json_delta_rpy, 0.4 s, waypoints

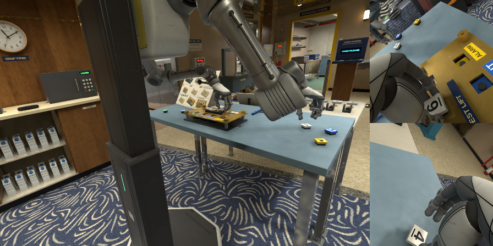R 561 -403 911, 0 0 -100, 75 -66 0, 44, tips 14 21 134, 26 81 136, 7 81 135, -11 43 72. L 460 -5 917, 0 1 -100, -1 100 1, 27, tips 15 -30 134, 26 -72 135, 6 -73 135, -11 -46 60. Base. Camera -352 -622 1196, 61 72 -33, 74 -66 -9

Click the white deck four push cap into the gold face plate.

{"right": {"position": {"x": -0.2, "y": -1.7, "z": -40.8}, "grip": 0.22, "thumb": {"thumb_x": 2.4, "thumb_y": 12.2, "thumb_z": 0.0}, "index": {"index_x": 0.0, "index_y": -10.4, "index_z": 0.0}, "middle": {"middle_x": 0.0, "middle_y": -11.5, "middle_z": 0.0}, "ring": {"ring_x": 0.0, "ring_y": 0.0, "ring_z": 0.1}}, "left": {"position": {"x": -0.7, "y": 0.3, "z": -3.8}, "rotation": {"roll": 0.0, "pitch": 0.1, "yaw": 0.4}, "grip": 0.12, "thumb": {"thumb_x": 2.0, "thumb_y": -20.0, "thumb_z": -6.0}, "index": {"index_x": -1.9, "index_y": 10.9, "index_z": -2.9}, "middle": {"middle_x": -0.3, "middle_y": 9.9, "middle_z": -3.3}, "ring": {"ring_x": -0.7, "ring_y": 0.4, "ring_z": 0.1}}, "base": {"forward": -0.1, "left": 0.1, "turn_left": 0.0}}
